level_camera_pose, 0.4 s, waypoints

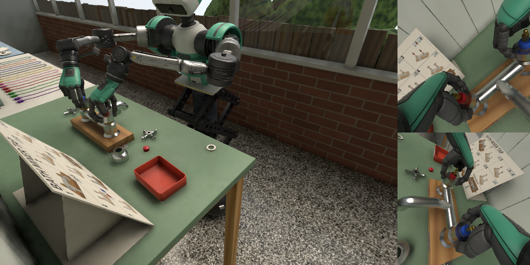R -484 420 858, 0 100 1, 19 1 -98, 38, tips 15 19 124, 23 73 125, 6 72 125, -10 40 58, -21 39 53. L -349 421 739, 0 100 0, 75 0 66, 38, tips 14 -19 124, 24 -72 125, 6 -72 125, -10 -41 58, -22 -41 53. Base. Camera 1380, -2 56 83, 100 4 0
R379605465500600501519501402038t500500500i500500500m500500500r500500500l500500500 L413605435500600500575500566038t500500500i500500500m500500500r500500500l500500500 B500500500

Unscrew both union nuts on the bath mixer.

R379605465500600501585500448024t501518496i499490498m500491498r499501499l500501499 L413605435500600500502500600023t503482496i499508498m500510497r500499498l500499498
